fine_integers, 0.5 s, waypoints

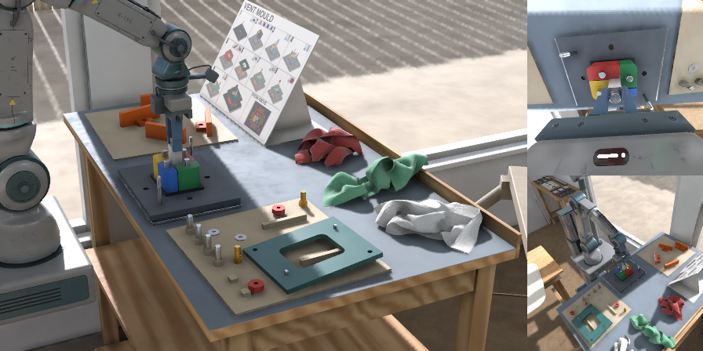R 405 43 967, -1 0 -100, 0 -100 0, 22. Base. Camera -125 -1539 1674, 38 82 -43, 91 -43 0
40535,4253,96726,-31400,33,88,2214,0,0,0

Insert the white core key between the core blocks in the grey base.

40522,4316,95351,-31398,42,59,0,-18,-1,-1
